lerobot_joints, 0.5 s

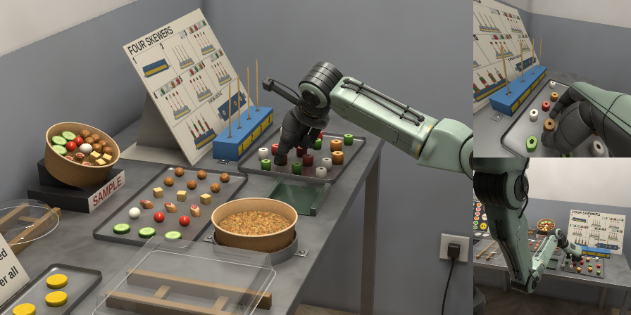R joints -20 10 99 -32 -79 84, 658 104 32, 36 23 -91, 53 -85 -1, 18, tips 20 30 148, 20 82 150, 8 52 90, -14 49 79. Torso joints 636. Base. Camera -542 1154 672, 73 -56 -38, -62 -79 -2
{"j1.pos": -19.6, "j2.pos": 9.8, "j3.pos": 99.3, "j4.pos": -31.6, "j5.pos": -78.9, "j6.pos": 84.1, "grip.pos": 16, "thumb_x.pos": 19.6, "thumb_y.pos": 30.3, "thumb_z.pos": 148.4, "index_x.pos": 20.4, "index_y.pos": 82.3, "index_z.pos": 150.0, "middle_x.pos": 7.8, "middle_y.pos": 52.4, "middle_z.pos": 89.6, "ring_x.pos": -13.6, "ring_y.pos": 48.6, "ring_z.pos": 79.3, "t1.pos": 635.8, "forward.pos": 0.0, "left.pos": 0.0, "turn_left.pos": 0.0}

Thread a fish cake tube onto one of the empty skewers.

{"j1.pos": -19.6, "j2.pos": 9.6, "j3.pos": 98.8, "j4.pos": -31.7, "j5.pos": -78.2, "j6.pos": 84.5, "grip.pos": 10, "thumb_x.pos": 19.6, "thumb_y.pos": 34.3, "thumb_z.pos": 148.4, "index_x.pos": 20.4, "index_y.pos": 77.3, "index_z.pos": 150.0, "middle_x.pos": 7.5, "middle_y.pos": 52.4, "middle_z.pos": 89.6, "ring_x.pos": -13.6, "ring_y.pos": 48.6, "ring_z.pos": 78.7, "t1.pos": 635.8, "forward.pos": 0.3, "left.pos": 0.0, "turn_left.pos": 0.0}
